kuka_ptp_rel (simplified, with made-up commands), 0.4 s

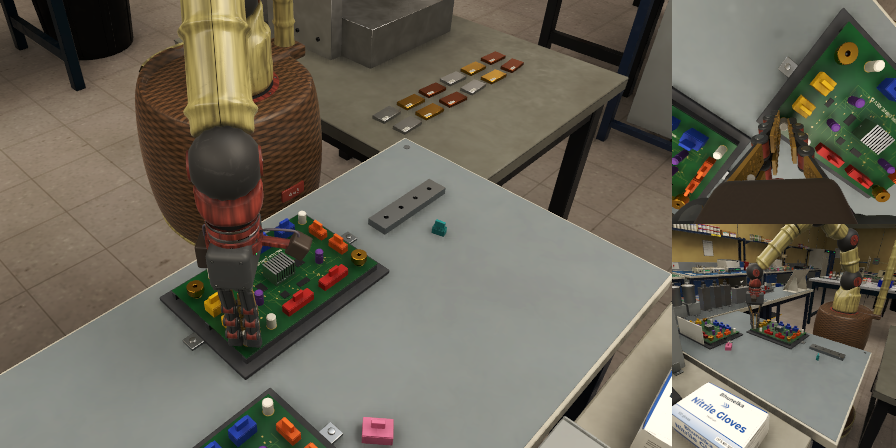R joints 37 22 32 84 0 42 102, 507 -362 931, 0 0 -100, -65 76 0, 11. Torso joints 253. Base. Camera 994 -690 1610, -53 55 -65, 71 70 1

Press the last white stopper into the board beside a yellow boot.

PTP_REL {A1 -0.05, A2 1.05, A3 0.25, A4 -0.60, A5 -0.03, A6 -0.59, A7 0.07}
GRIP(0.1)
